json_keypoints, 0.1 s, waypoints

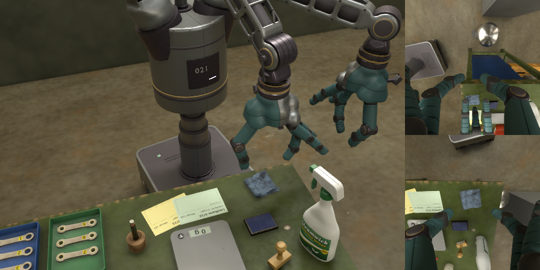R 786 -97 126, -1 -3 -100, 19 98 -3, 109, tips 0 -70 232, 37 165 206, 0 67 235, -37 164 207. L 825 173 142, 0 -14 -99, 98 -19 3, 43, tips 0 37 232, 37 -164 206, 0 -34 235, -37 -164 207. Camera 1539 -636 966, -71 31 -63, 44 89 -5
{"right": {"points": [787.1, -94.2, 245.5, 773.3, -160.7, 127.3, 798.1, -33.8, 123.9], "thumb": [0.0, -70.3, 231.9], "index": [36.8, 164.5, 206.4], "middle": [0.0, 67.4, 234.7], "ring": [-36.8, 164.3, 206.6]}, "left": {"points": [825.1, 190.5, 260.5, 856.0, 167.6, 142.5, 794.3, 179.3, 140.8], "thumb": [0.0, 36.8, 232.0], "index": [36.8, -164.4, 206.1], "middle": [0.0, -34.4, 234.8], "ring": [-36.8, -163.8, 206.8]}}

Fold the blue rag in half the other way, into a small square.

{"done": true}
